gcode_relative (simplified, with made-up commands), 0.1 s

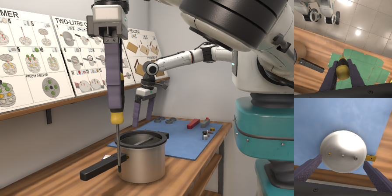R 539 -373 100, 20 -4 -98, 21 98 0, 128. L 382 330 328, 0 0 -100, -26 97 0, 29. Base. Camera 194 789 412, 26 -95 -16, -97 -26 -3

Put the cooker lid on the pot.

T1 G91 G1 X1.3 Y0.1 Z-7.4
T2 G91 G1 X0.0 Y0.0 Z0.0 A0.0 B0.0 C0.0 S0.2
